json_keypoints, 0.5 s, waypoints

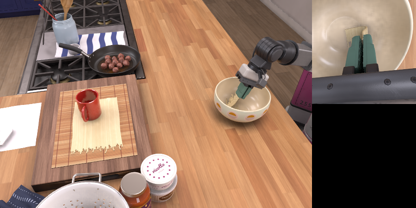R 589 -374 104, 38 -22 -90, 53 -74 41, 4. Camera 1426 -164 792, -60 -43 -67, -57 82 -2
{"arm": {"points": [543.1, -347.8, 211.8, 582.8, -364.9, 99.3, 595.4, -382.5, 108.9]}}

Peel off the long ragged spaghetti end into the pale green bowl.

{"arm": {"points": [543.2, -347.7, 165.1, 582.5, -364.3, 52.3, 595.7, -382.7, 62.3]}}
